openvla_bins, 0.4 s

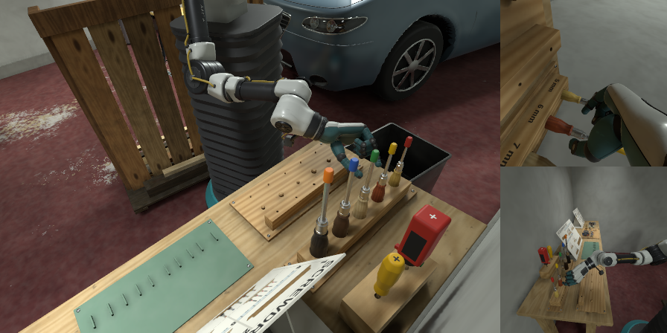R 275 2 680, 50 82 -27, 85 -41 33, 29, tips 15 17 124, 15 77 125, 6 44 73, -10 41 64, -21 39 59. Base. Camera 598, -9 -73 -68

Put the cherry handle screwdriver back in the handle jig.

103 83 130 156 115 139 77 128 128 128 128 128 128 128 128 128 128 127 129 128 128 128 128 128 128
